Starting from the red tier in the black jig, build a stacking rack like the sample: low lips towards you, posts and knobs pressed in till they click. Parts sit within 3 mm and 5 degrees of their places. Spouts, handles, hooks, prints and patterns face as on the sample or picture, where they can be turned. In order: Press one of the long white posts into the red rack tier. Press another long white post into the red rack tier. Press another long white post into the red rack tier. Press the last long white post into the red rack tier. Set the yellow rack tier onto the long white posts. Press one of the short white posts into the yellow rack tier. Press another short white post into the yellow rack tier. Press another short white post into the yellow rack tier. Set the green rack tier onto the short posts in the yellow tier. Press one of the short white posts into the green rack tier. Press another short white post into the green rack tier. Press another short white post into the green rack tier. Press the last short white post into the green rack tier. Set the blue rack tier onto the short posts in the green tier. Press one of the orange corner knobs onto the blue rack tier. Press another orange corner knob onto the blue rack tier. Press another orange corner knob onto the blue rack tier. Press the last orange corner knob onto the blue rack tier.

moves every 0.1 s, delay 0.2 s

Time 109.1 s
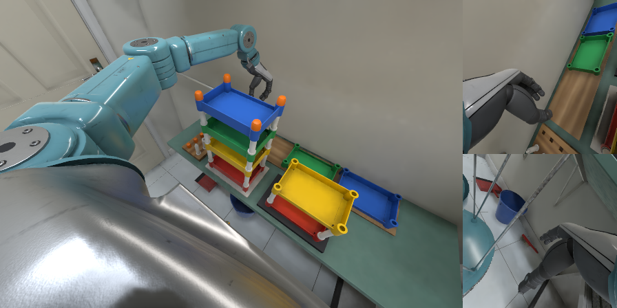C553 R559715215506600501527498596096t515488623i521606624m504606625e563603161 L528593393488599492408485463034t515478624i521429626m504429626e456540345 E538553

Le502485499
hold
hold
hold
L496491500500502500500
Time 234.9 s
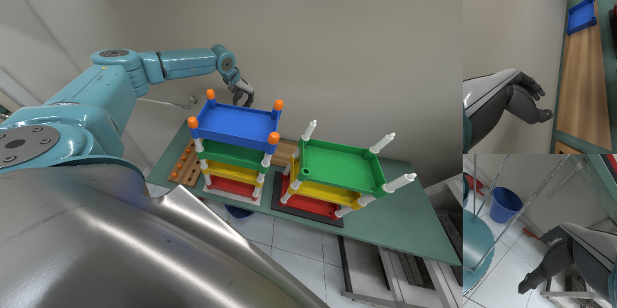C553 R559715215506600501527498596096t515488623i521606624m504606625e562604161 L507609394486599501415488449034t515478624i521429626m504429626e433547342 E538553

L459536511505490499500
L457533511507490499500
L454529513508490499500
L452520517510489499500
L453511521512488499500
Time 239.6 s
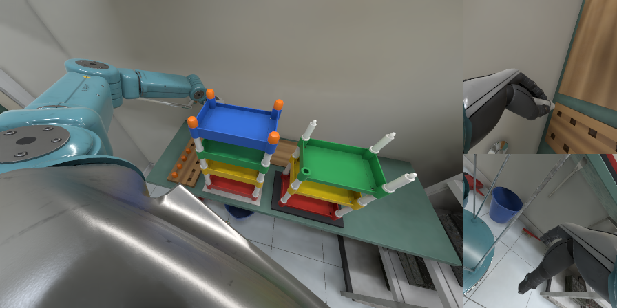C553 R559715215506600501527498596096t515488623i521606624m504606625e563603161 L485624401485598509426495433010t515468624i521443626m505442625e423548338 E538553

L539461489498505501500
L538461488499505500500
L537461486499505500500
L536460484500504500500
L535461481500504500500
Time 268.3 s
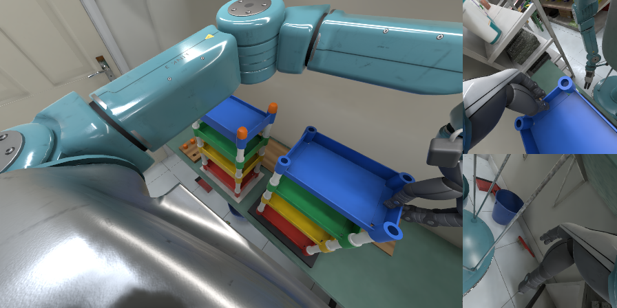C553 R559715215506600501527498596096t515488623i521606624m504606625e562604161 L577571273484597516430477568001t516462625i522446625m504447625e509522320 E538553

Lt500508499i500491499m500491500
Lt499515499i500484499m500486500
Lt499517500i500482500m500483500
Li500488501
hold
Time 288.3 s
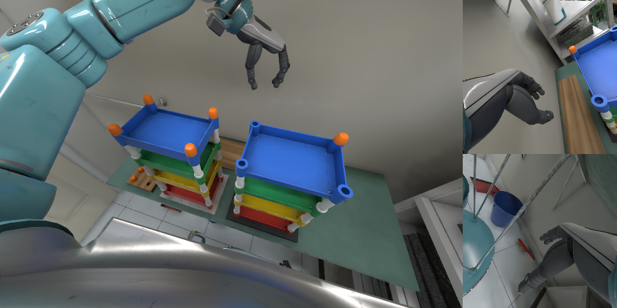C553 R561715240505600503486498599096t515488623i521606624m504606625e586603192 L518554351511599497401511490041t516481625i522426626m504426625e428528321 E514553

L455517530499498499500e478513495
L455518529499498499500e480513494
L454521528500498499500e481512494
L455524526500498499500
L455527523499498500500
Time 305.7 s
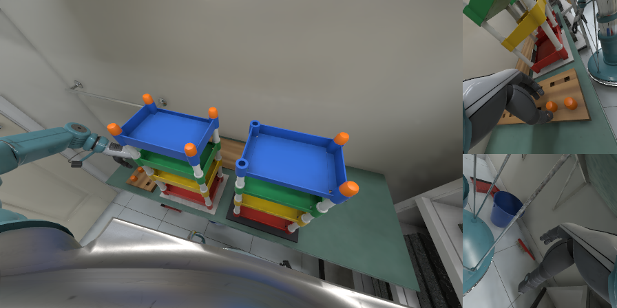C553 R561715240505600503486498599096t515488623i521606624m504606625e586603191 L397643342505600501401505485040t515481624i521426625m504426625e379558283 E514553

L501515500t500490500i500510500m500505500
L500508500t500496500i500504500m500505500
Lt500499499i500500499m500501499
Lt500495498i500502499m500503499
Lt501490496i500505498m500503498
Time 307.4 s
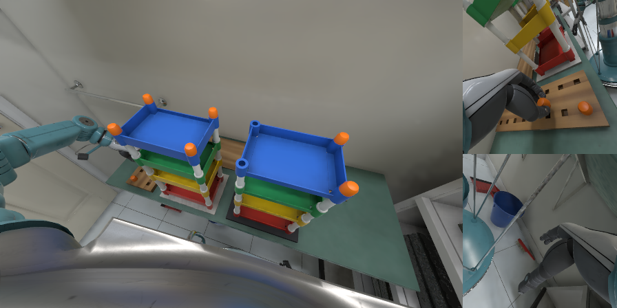C553 R561715240505600503486498599096t515488623i521606624m504606625e586603191 L405637349505600500401505491018t515469624i521437625m504437625e384559290 E514553

L537467522499507500500
L537466518500506499500
L537464515500505499500
L538463512499505500500
L538463510500505500500
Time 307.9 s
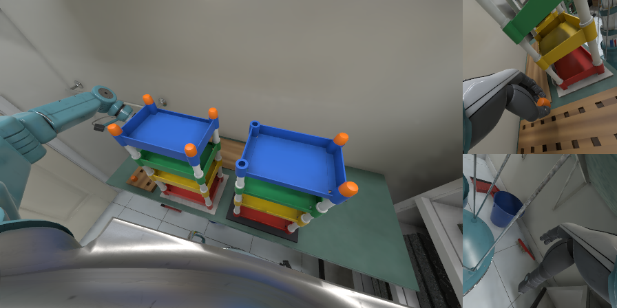C553 R561715240505600503486498599096t515488623i521606624m504606625e586603192 L425620361506600498400506504018t515469624i521437625m504437625e392556300 E514553

L538462508500505500500
L538462504500505500500e512486514
L539462502500504499500
L539463499500504499500
L539464497499504500500
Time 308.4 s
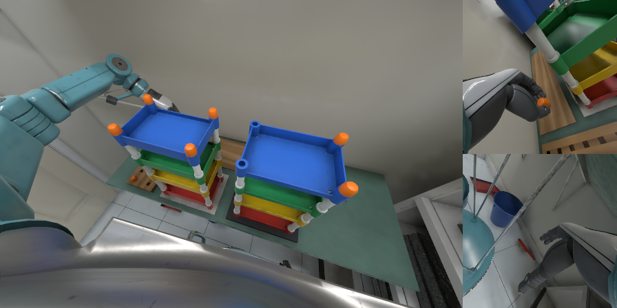C553 R561715240505600503486498599096t515488623i521606624m504606625e586603192 L445600365505600497401505513018t515469624i521437625m504437625e398549307 E514553

L539464495500504500500
L540465492500504500500
L540466488500504500500e515486511
L540468485500505500500e515485510
L541470482500505500500
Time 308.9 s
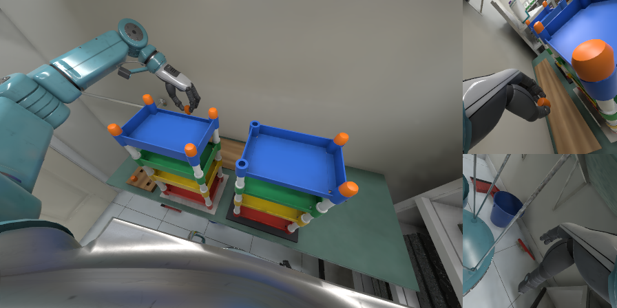C553 R561715240505600503486498599096t515488623i521606624m504606625e586603191 L464582363505600496402505519018t515469624i521437625m504437625e404545312 E514553

L541472479500504500500
L540474475500504500500
L539477472500504499500
L539480469500505499500e517489507
L539482468500505500500
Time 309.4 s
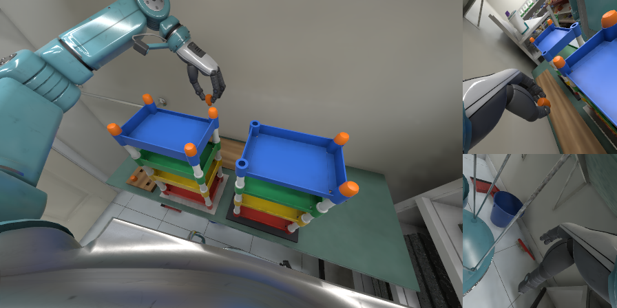C553 R561715240505600503486498599096t515488623i521606624m504606625e586603191 L488565351504600496404504528018t515469624i521437625m504437625e415537318 E514553

L538485465500504500500t502494499m501503500
L537488464500504500500
L533492466500504500500
L528495470500504500500e517494504
L520500478e510496502
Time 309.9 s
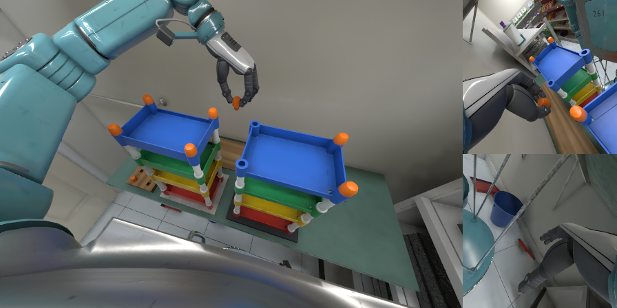C553 R561715240505600503486498599096t515488623i521606624m504606625e586603192 L508557333503600497407504536018t516470624i521437625m504438626e425533321 E514553

L513504485500501499500
L506504493500501499500
L502502498
hold
hold
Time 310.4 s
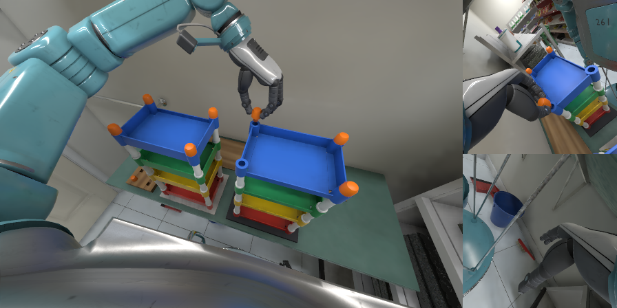C553 R561715240505600503486498599096t515488623i521606624m504606625e586603191 L516557324503600497408504539018t516470624i521437625m505438626e428532322 E514553

L499500498501500500500t500493498m500502499
L499500497502500500500
L499501498
L499503500
L500504501
L500504500
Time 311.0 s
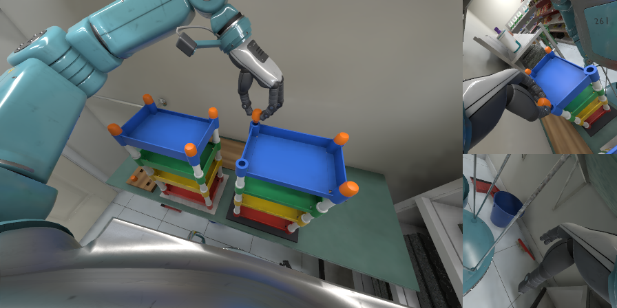C553 R561715240505600503486498599096t515488623i521606624m504606625e586603191 L516557323503600499408504540018t515470624i521437625m504437625e427532321 E514553

L500505500
L500505500
hold
hold
hold
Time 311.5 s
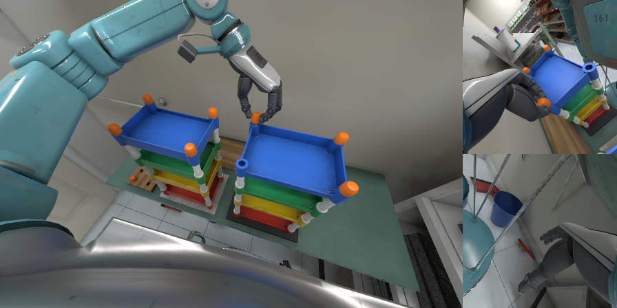C553 R561715240505600503486498599096t515488623i521606624m504606625e586603191 L516560323503600498408504540018t515470624i521437625m504437625e427533321 E514553

L499503500t500497499i500502499m500501499
L499505500500500499500t500501500i500501500m500501500
L500504500i500499500m500499500
L500502500t500501500i500498500m500498500
L500499500t500502500i500497500m500497500
L500496500t500503500i500497500m500497500
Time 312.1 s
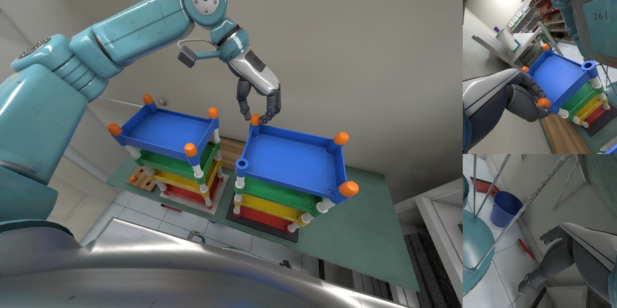C553 R561715240505600503486498599096t515488623i521606624m504606625e586603191 L516561323504600499408504539020t515471624i521436625m504437626e426534321 E514553

L503488499t500508500i500491500m500490500
L507482497
L514485495t500506500
L518493494500500499500
L513500496
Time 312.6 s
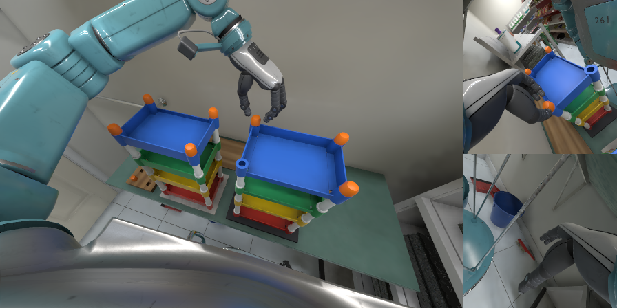C553 R561715240505600503486498599096t515488623i521606624m504606625e586603191 L518556323504600498408505539037t515479624i521427625m504427625e430531322 E514553

L505505499
L500509499e499501500
L500512499
L500513499
L500515500
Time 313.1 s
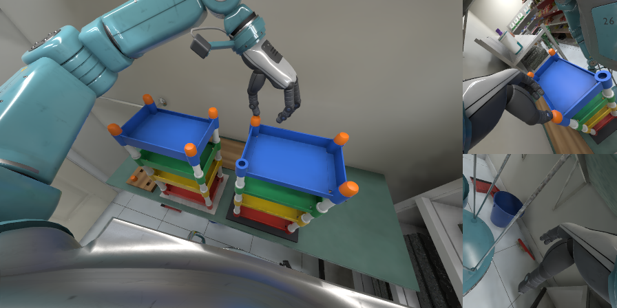C553 R561715240505600503486498599096t515488623i521606624m504606625e586603191 L522557321505600499408505540040t515481624i521426625m504426625e432531322 E514553

hold
Lt502499501
Lt503500502
hold
L500512501t504500502
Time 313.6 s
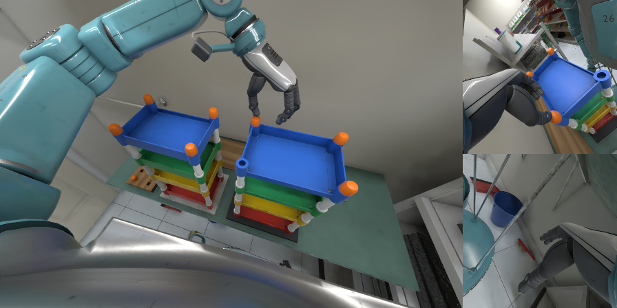C553 R561715240505600503486498599096t515488623i521606624m504606625e586603192 L522557321504600500408504539040t513481624i521426625m504426625e433531323 E514553

L500500502
L499486503498500499500t504500501
L492476508
L482476514t499500499
L470490524500499499500e479498496
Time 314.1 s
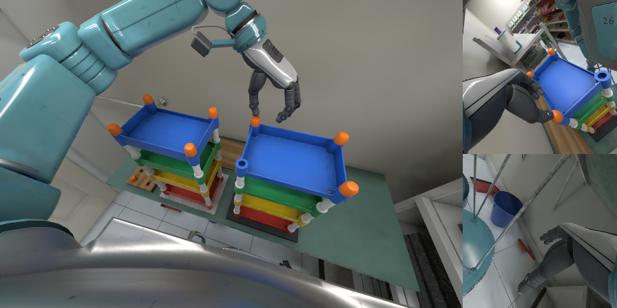C553 R561715240505600503486498599096t515488623i521606624m504606625e586603191 L522555321504600499408504539040t517481626i521426625m504426625e433530322 E514553

L462503532t498500499e474503495
L458513534
L458518533501499500500
L459522531501499501500
L459523530
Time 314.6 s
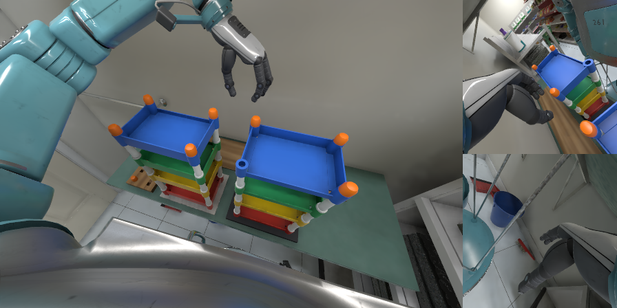C553 R561715240505600503486498599096t515488623i521606624m504606625e586604192 L504553336505600499408506538040t515481625i521426625m504426625e420533319 E514553

L460525529501499501500
L460526528e483510493
L459528526e484508493
L459529524500499500500
L460531522
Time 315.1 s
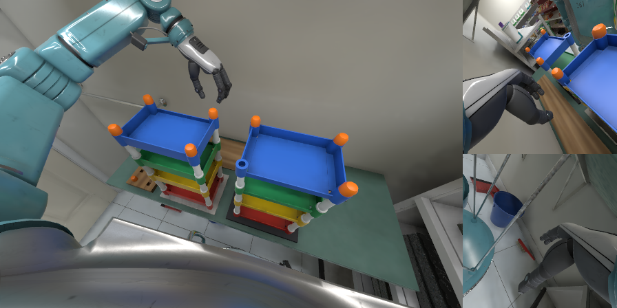C553 R561715240505600503486498599096t515488623i521606624m504606625e586603191 L482566352505600500407504537040t515481624i521426625m504426625e410539316 E514553

L459532520501499500500
L459533518501499501500
L459533516
L459535512500499501500
L459536509e492508493
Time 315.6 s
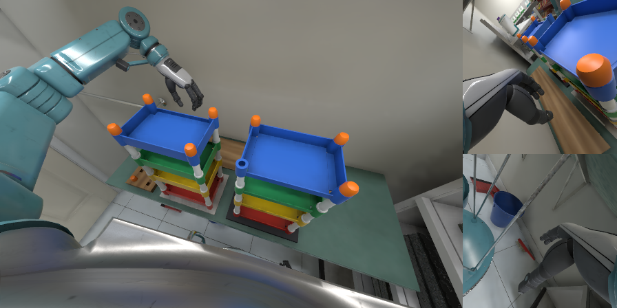C553 R561715240505600503486498599096t515488623i521606624m504606625e586603191 L462581362505600501407505536040t515481624i521426625m504426625e405544313 E514553

L459536506500499500500
L459536502
L459537497500499501500
L459537493500499501500
L460536487500499500500
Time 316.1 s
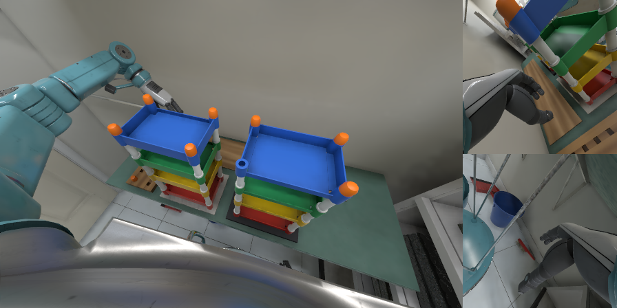C553 R561715240505600503486498599096t515488623i521606624m504606625e586603191 L438602366505600500406505534040t515481624i521426625m504426625e401551309 E514553

L461534482500499500500
L462533477
L463532474
L465530470499499500500
L467529468e481502479
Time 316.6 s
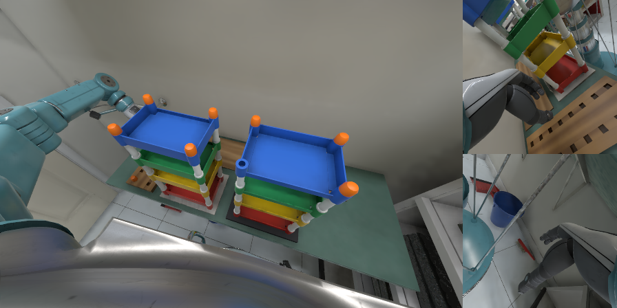C553 R561715240505600503486498599096t515488623i521606624m504606625e586603191 L417621357505600500406505533040t515481624i521426625m504426625e392557300 E514553

L468529465
L469528464499499500500
L473526466
L478522471
L485518479
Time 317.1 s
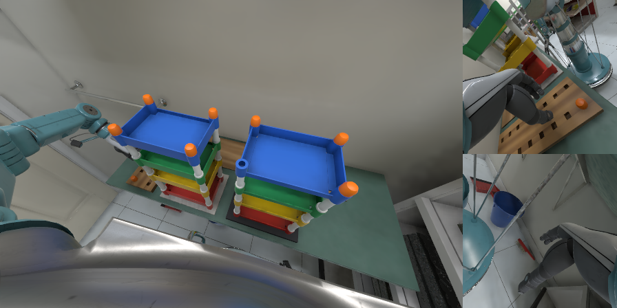C553 R561715240505600503486498599096t515488623i521606624m504606625e586603192 L399636339505600499405505531040t515481624i521426625m504426625e383559288 E514553

L491515487
L496509494
hold
hold
L500507499t500497500i500502501m500503500
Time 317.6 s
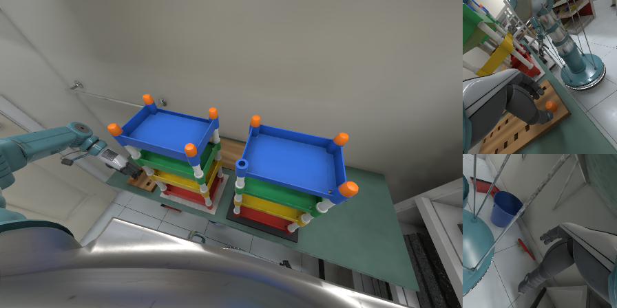C553 R561715240505600503486498599096t515488623i521606624m504606625e586603191 L394644331505600499405505531040t515481624i521426625m504426625e381560285 E514553

L500515498499500501500t500491500i500507501m500509500
L500517498t500488500i500511500m500512500
L500513499t500488500i500512500m500512500
L500507500t500497499i500504499m500501499
Lt500494498i500505499m500501499
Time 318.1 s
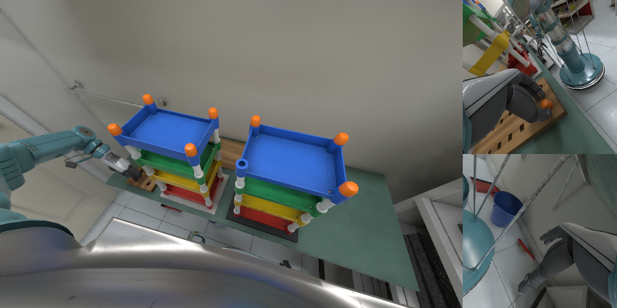C553 R561715240505600503486498599096t515488623i521606624m504606625e586603191 L394649330504600498405505531023t515472625i521434626m504435626e384564287 E514553

Lt501490496i499507497m500502498
L500501500t501492498i499506498
Lt501494499i499505499
hold
Lm500502500
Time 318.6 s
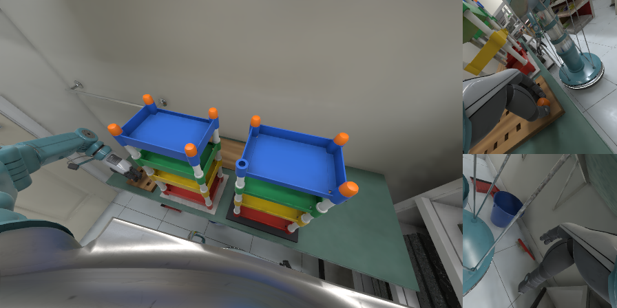C553 R561715240505600503486498599096t515488623i521606624m504606625e586603192 L394651330504600498405505531018t515469624i521437625m504437625e384564287 E514553

L500499500
L500492500t501492498i500505498
L501484502t501494498
L507477510
L514474519501499500500i500504499
L522471527
L527468532501500499500e508491516
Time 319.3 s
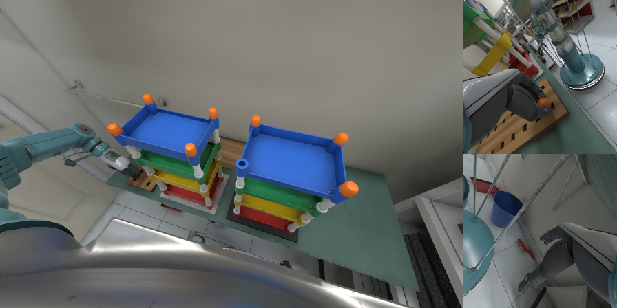C553 R561715240505600503486498599096t515488623i521606624m504606625e586603192 L396643333504600498405505531018t515470624i521437625m504437625e382560287 E514553

L530467534501500499500
L531467533
L532466531501499499500
L532465529
L532464527
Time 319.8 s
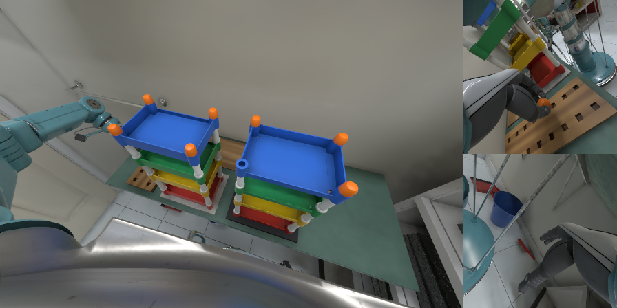C553 R561715240505600503486498599096t515488623i521606624m504606625e586603192 L411626350505600500405505530018t515469624i521437625m504437625e388556296 E514553

L533462524501499500500
L533460520
L532458516
L532456511501499499500e507484510
L532455506e505483508
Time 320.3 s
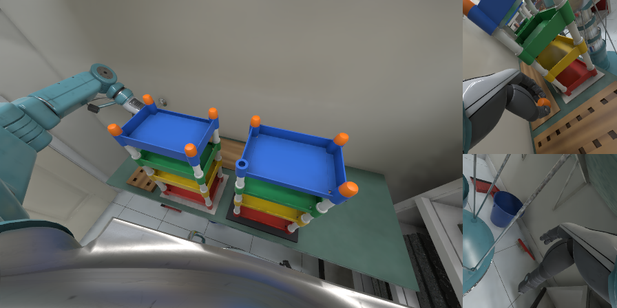C553 R561715240505600503486498599096t515488623i521606624m504606625e586603192 L428606363505600502404504529018t515469624i521437625m504437625e395551304 E514553

L532455499e503484505
L532455495
L531456490
L531456485500499500500
L530458480
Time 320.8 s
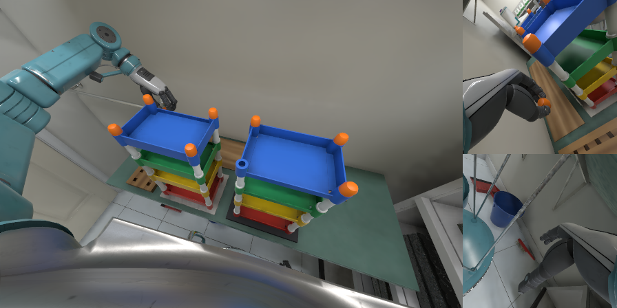C553 R561715240505600503486498599096t515488623i521606624m504606625e586603192 L445581363505600503404505528018t515469624i521437625m504437625e397543307 E514553

L530460477
L531463473t500492498i499506498m500503499
L532466469499499499500t500493499i499505499m500502499e499488499
L532470466t500494499e499488499
L532475463t501493499e500489500
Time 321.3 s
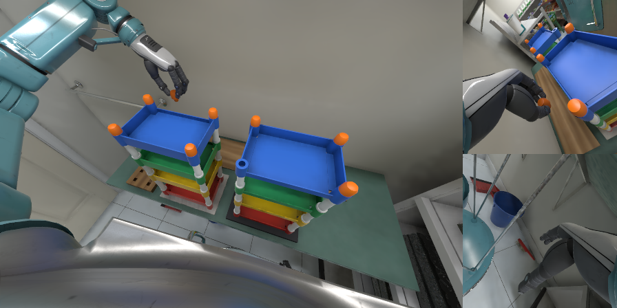C553 R561715240505600503486498599096t515488623i521606624m504606625e586603192 L462560351505600503404504527017t515469624i521437625m504437625e397537307 E514553

L533480461499500500500t501491498i500506498m500503499
L534484459498499500500t501490497i500507498
L534489458
L534494457498500500500t501489497i500508498m501504499
L534499456
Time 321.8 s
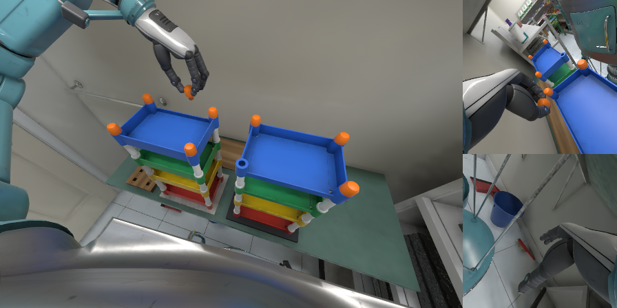C553 R561714240505600503486498599096t515488623i521606624m504606625e586603191 L479548330504600501403504525017t515469624i521438625m504437625e399531309 E514553

L534503456498500500500e514492508
L534507456498499500500
L532510457
L529513462499500500500
L524515469499500500500
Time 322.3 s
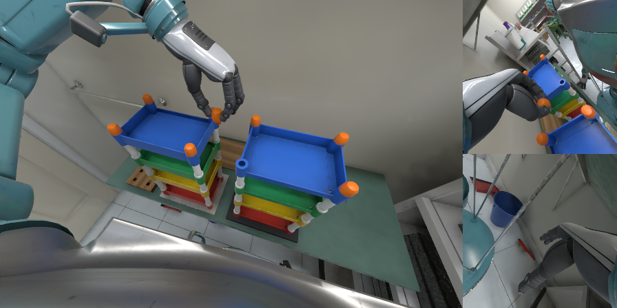C553 R561715240505600503486498599096t515488623i521606624m504606625e586603191 L497549307503600499403503524017t514469624i522438625m505437625e408528314 E514553

L516515478
L509513487
L504508494499500500500
hold
Lt503489497
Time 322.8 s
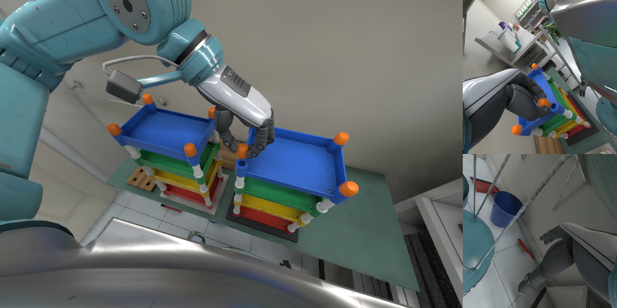C553 R561715240505600503486498599096t515488623i521606624m504606625e586603191 L507557294503600498403503524017t514469624i522438625m505437625e415528317 E514553

hold
hold
L498500499499500499500t501493498i499505498m500503499
L497500498498500499500
hold
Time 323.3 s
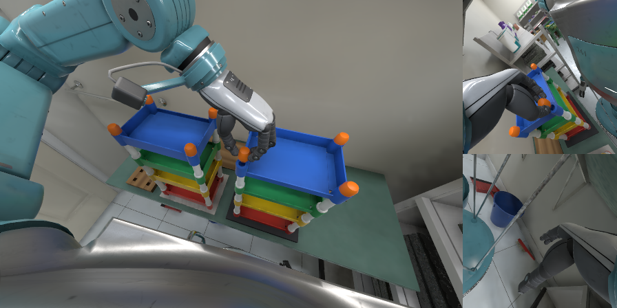C553 R561715240505600503486498599096t515488623i521606624m504606625e586603191 L507557294503600498403503524017t516469624i522438625m505437625e415528317 E514553

L499501500499500500500t501492498m500502499
L500502500
L500503500
L500504500
L500504500
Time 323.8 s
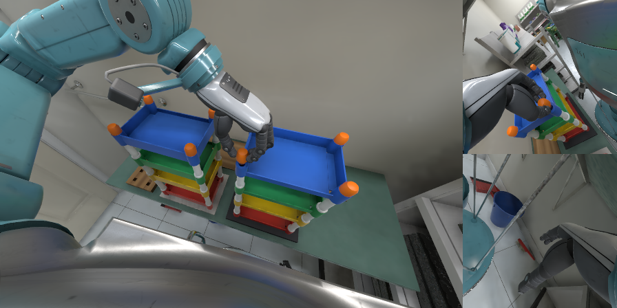C553 R561715240505600503486498599096t515488623i521606624m504606625e586603191 L506557293504600495403505524017t515470624i521438625m504437625e414529317 E514553

L500505500
L500505500
hold
hold
hold
